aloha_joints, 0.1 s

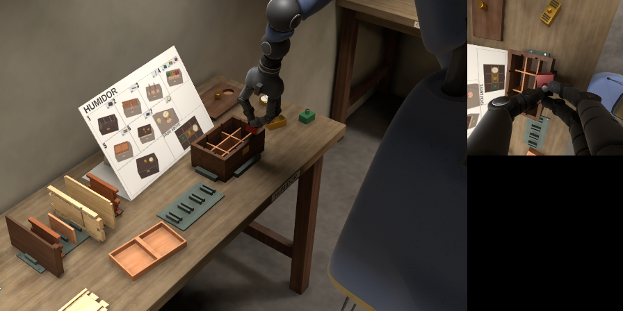R joints 119 36 -118 128 -66 0 -17, 655 -137 164, 21 3 -98, -94 -26 -21, 0, tips 0 -13 176, 15 14 178, -15 3 175. Torso joints 692. Base. Camera -328 948 1175, 55 -56 -62, -71 -70 0
[2.080, 0.622, -2.062, 2.226, -1.151, 0.001, -0.293, 0.00, 0.000, -0.013, 0.176, 0.015, 0.014, 0.178, -0.015, 0.003, 0.175, 0.692, 0.000, 0.000, 0.000]

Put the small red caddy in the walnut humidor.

[2.045, 0.584, -2.063, 2.020, -1.182, 0.165, -0.229, 0.00, 0.000, 0.000, 0.170, 0.015, -0.003, 0.171, -0.015, -0.002, 0.173, 0.693, 0.000, 0.000, 0.000]
